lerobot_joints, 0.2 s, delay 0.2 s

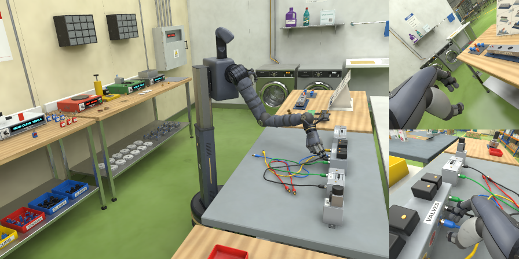R joints 22 13 64 84 -41 -66 79, 318 -752 56, 35 -36 -87, -71 -71 1, 23, tips 12 27 124, 24 66 125, 6 66 125, -10 42 59, -22 41 53. L joints 4 44 8 133 13 -89 45, 489 409 244, 32 14 -94, -81 -47 -35, 33, tips 15 -23 124, 23 -71 125, 6 -70 126, -10 -40 66, -21 -39 59. Torso joints 791. Base. Camera -715 -2029 778, 24 91 -33, 96 -28 -8
{"right_j1.pos": 22.4, "right_j2.pos": 13.5, "right_j3.pos": 64.4, "right_j4.pos": 84.3, "right_j5.pos": -40.9, "right_j6.pos": -66.4, "right_j7.pos": 78.7, "right_grip.pos": 24, "right_thumb_x.pos": 12.4, "right_thumb_y.pos": 27.1, "right_thumb_z.pos": 123.9, "right_index_x.pos": 23.7, "right_index_y.pos": 65.5, "right_index_z.pos": 125.0, "right_middle_x.pos": 6.5, "right_middle_y.pos": 65.7, "right_middle_z.pos": 125.0, "right_ring_x.pos": -10.0, "right_ring_y.pos": 41.7, "right_ring_z.pos": 58.6, "right_little_x.pos": -21.8, "right_little_y.pos": 40.7, "right_little_z.pos": 53.3, "left_j1.pos": 4.4, "left_j2.pos": 44.4, "left_j3.pos": 7.6, "left_j4.pos": 132.6, "left_j5.pos": 12.7, "left_j6.pos": -88.6, "left_j7.pos": 45.5, "left_grip.pos": 34, "left_thumb_x.pos": 15.0, "left_thumb_y.pos": -22.8, "left_thumb_z.pos": 124.5, "left_index_x.pos": 23.5, "left_index_y.pos": -70.5, "left_index_z.pos": 125.3, "left_middle_x.pos": 6.4, "left_middle_y.pos": -70.3, "left_middle_z.pos": 125.7, "left_ring_x.pos": -10.0, "left_ring_y.pos": -40.2, "left_ring_z.pos": 66.0, "left_little_x.pos": -21.1, "left_little_y.pos": -39.3, "left_little_z.pos": 59.5, "t1.pos": 790.6, "forward.pos": 0.0, "left.pos": 0.0, "turn_left.pos": 0.0}

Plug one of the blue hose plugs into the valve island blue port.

{"right_j1.pos": 15.1, "right_j2.pos": -0.2, "right_j3.pos": 72.7, "right_j4.pos": 89.3, "right_j5.pos": -43.0, "right_j6.pos": -27.0, "right_j7.pos": 103.9, "right_grip.pos": 24, "right_thumb_x.pos": 14.7, "right_thumb_y.pos": 27.8, "right_thumb_z.pos": 124.4, "right_index_x.pos": 23.6, "right_index_y.pos": 65.5, "right_index_z.pos": 125.1, "right_middle_x.pos": 6.5, "right_middle_y.pos": 65.7, "right_middle_z.pos": 125.1, "right_ring_x.pos": -10.0, "right_ring_y.pos": 40.9, "right_ring_z.pos": 63.3, "right_little_x.pos": -21.6, "right_little_y.pos": 39.5, "right_little_z.pos": 58.2, "left_j1.pos": 4.5, "left_j2.pos": 44.4, "left_j3.pos": 7.5, "left_j4.pos": 132.6, "left_j5.pos": 12.7, "left_j6.pos": -88.6, "left_j7.pos": 45.5, "left_grip.pos": 34, "left_thumb_x.pos": 15.0, "left_thumb_y.pos": -22.9, "left_thumb_z.pos": 124.5, "left_index_x.pos": 23.5, "left_index_y.pos": -70.8, "left_index_z.pos": 125.4, "left_middle_x.pos": 6.4, "left_middle_y.pos": -70.2, "left_middle_z.pos": 125.7, "left_ring_x.pos": -10.1, "left_ring_y.pos": -40.2, "left_ring_z.pos": 66.0, "left_little_x.pos": -21.6, "left_little_y.pos": -39.4, "left_little_z.pos": 58.9, "t1.pos": 790.7, "forward.pos": -0.2, "left.pos": 0.0, "turn_left.pos": -0.1}
